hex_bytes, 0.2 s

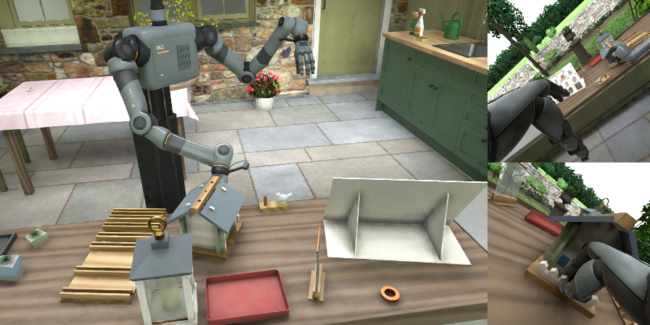R -106 775 1078, -1 95 -32, -23 -31 -92, 6, tips 17 30 123, 24 52 125, 6 52 124, -14 43 56. L 241 435 1652, 3 98 -22, -10 22 97, 96, tips 17 13 122, 29 -106 123, 6 -107 125, -18 -107 121. Base. Camera 1640, -2 47 88, 100 3 0

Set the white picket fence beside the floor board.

7F97FC805800800800E8A7FE7E7801806839813800823803800800800800800800800800800000800800800800800800800800800800800800800800800
